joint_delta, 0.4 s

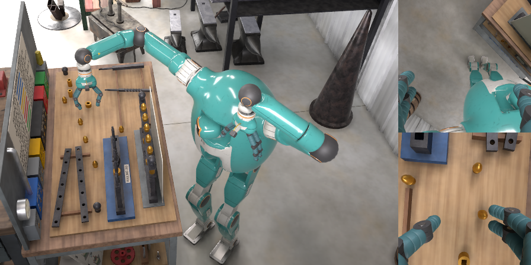R joints -36 89 48 94 -73 82 -153, 318 -577 993, 20 19 -96, 83 -55 6, 64, tips 0 -41 145, 12 40 146, -12 40 147. L joints 133 80 -66 112 -42 113 -15, 276 208 1275, 0 0 -100, 0 -100 0, 126, tips 0 75 145, 12 -74 147, -12 -74 147. Torso joints 473. Base. Camera 1212 689 2446, -55 -39 -73, -63 78 6

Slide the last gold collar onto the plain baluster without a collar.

R443539485508377518498501t500500500i500500500m500500500 B500500500
